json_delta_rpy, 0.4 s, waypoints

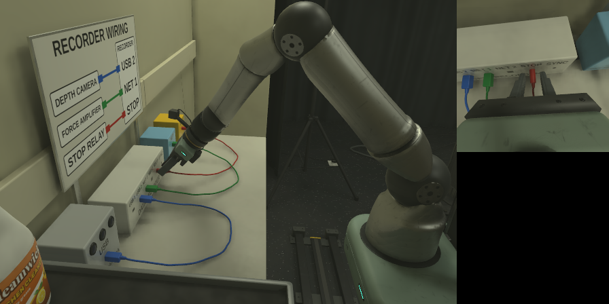R 632 -206 60, 68 0 -73, 0 -100 0, 31. Base. Camera 367 643 537, 9 -90 -44, -99 -10 2

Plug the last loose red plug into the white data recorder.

{"arm": {"position": {"x": -15.1, "y": 0.4, "z": 15.2}, "rotation": {"roll": 0.0, "pitch": 0.2, "yaw": 0.0}}, "base": {"forward": 0.0, "left": 0.1, "turn_left": 0.0}}
